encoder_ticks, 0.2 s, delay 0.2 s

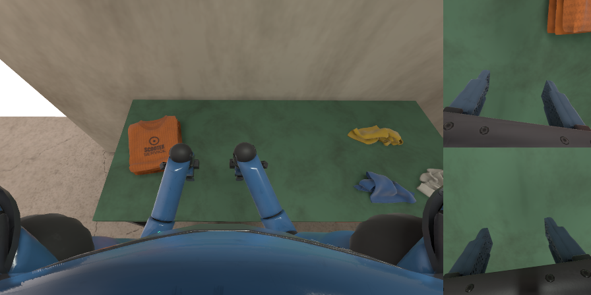R joints -24 -3 112 -3 -102 -67, 416 -75 987, 14 0 -99, -99 -1 -14, 77. L joints -15 -6 115 -2 -101 -76, 413 141 987, 14 0 -99, 99 1 14, 76. Torso joints 840. Base. Head 0 60. Camera 98 6 1749, 50 0 -87, 0 -100 0
1772,2020,3317,2011,891,1284,77,1882,1979,3359,2024,896,1188,76,840,0,0,2048,2047,2733

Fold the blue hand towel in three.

1771,2021,3316,2011,890,1285,76,1884,1979,3358,2025,896,1187,76,840,-1,-35,2049,2047,2733
